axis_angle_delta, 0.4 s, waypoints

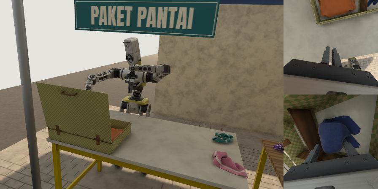R 650 -245 52, 44 0 -90, -90 -1 -44, 73. L 413 108 332, 8 -3 -100, -42 -91 0, 9. Base. Camera 1979 746 808, -91 -31 -28, -34 94 6

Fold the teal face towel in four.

right position: -0.1 0.0 0.1; rotation: -0.05 1.00 0.01 2.9; gripper: 8.2
left position: 0.0 0.0 0.0; gripper: 1.0
